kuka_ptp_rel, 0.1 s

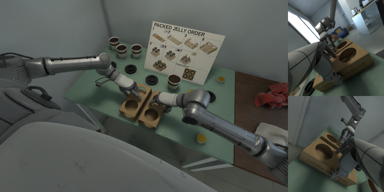R joints 42 29 -72 116 51 -44 -4, 430 118 56, 0 24 -97, -2 97 24, 49, tips 11 6 134, 16 95 136, 7 47 80, -11 44 71. L joints 15 72 -38 113 126 -49 -81, 427 269 52, 1 -39 -92, -2 92 -39, 49, tips 11 -4 133, 16 -92 134, 7 -47 78, -11 -44 69. Torso joints 782. Base. Head 28 57. Camera 114 34 667, 48 26 -84, 47 -88 0

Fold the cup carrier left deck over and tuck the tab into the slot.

R: GRIP(48.4)
L: PTP_REL {A1 0.05, A2 -0.19, A3 -0.05, A4 -0.25, A5 -0.07, A6 -0.09, A7 -0.08}
L: GRIP(45.8)
